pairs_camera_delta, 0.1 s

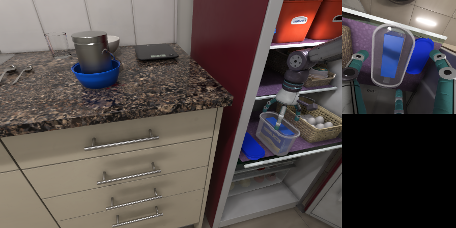R 420 16 728, 0 83 56, -100 -2 4, 118, tips 0 -66 123, 57 33 123, -57 33 123. Camera 1162, 0 -83 -56

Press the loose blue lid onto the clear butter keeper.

position x=-14 y=+3 z=-2 rotation rx=+0.0 ry=+5.5 rz=+3.6 grip=-1 thumb thumb_x=+0 thumb_y=+0 thumb_z=+0 index index_x=+0 index_y=+0 index_z=+0 middle middle_x=-1 middle_y=+0 middle_z=+0
